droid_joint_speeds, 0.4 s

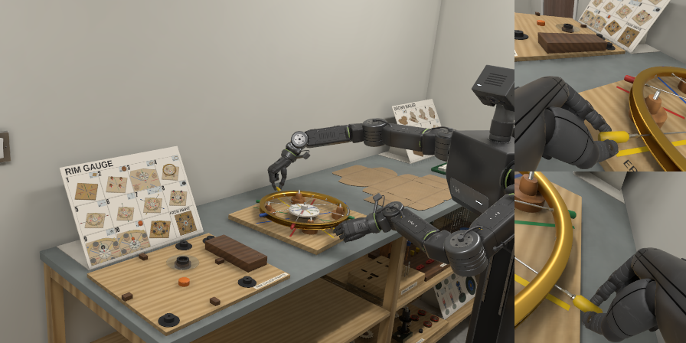R joints 82 67 -95 54 120 -48 -31, 578 -533 59, -1 13 -99, 99 13 0, 2, tips 13 28 104, 14 48 105, 6 38 53, -9 36 47, -17 33 44. L joints 61 20 -89 108 5 -60 137, 502 -122 55, 19 -77 -61, -97 -24 0, 2, tips 13 -28 104, 14 -48 106, 6 -37 53, -8 -36 47, -17 -34 44. Torso joints 714. Base. Camera 1254 1403 787, -28 -91 -31, -96 27 7

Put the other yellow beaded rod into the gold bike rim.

[0.02, 0.07, -0.04, 0.24, -0.09, 0.10, 0.11, 1.00, 0.000, 0.000, 0.000, 0.000, 0.000, 0.000, 0.000, 0.000, 0.000, 0.000, 0.000, 0.000, 0.000, 0.000, 0.000, 0.01, -0.15, 0.00, -0.13, 0.02, -0.04, 0.00, 1.00, 0.000, 0.000, 0.000, 0.000, 0.000, 0.000, 0.000, 0.000, 0.000, 0.000, 0.000, 0.000, 0.000, 0.000, 0.000, 0.001, 0.000, 0.000, 0.000]
